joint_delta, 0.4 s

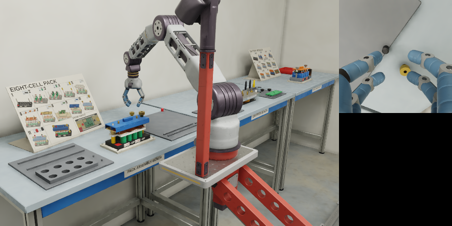R joints 15 50 72 -3 54 -51, 941 -195 954, 5 -5 -100, 80 60 1, 36, tips 18 -26 146, 18 26 147, -18 26 146, -18 -25 146. Torso joints 450. Base. Camera -374 989 1430, 64 -72 -29, -74 -67 1

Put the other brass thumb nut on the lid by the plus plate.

R519625284511568266499t500501500i500500500m500500500r500500500 B500500500
